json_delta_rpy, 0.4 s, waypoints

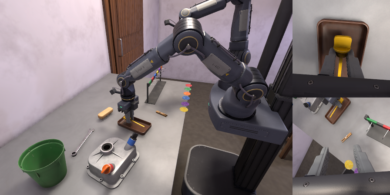R 429 27 314, 16 62 -77, 61 -67 -42, 44. L 548 327 34, -2 1 -100, -17 -99 -1, 18. Camera 232 884 532, 32 -80 -50, -93 -37 -1

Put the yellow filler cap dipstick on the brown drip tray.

{"right": {"position": {"x": -0.1, "y": 0.2, "z": -0.1}, "rotation": {"roll": -0.1, "pitch": -0.5, "yaw": 0.1}}, "left": {"position": {"x": 0.0, "y": 0.1, "z": -14.0}, "rotation": {"roll": 0.0, "pitch": -0.1, "yaw": 0.0}, "grip": 0.00}}
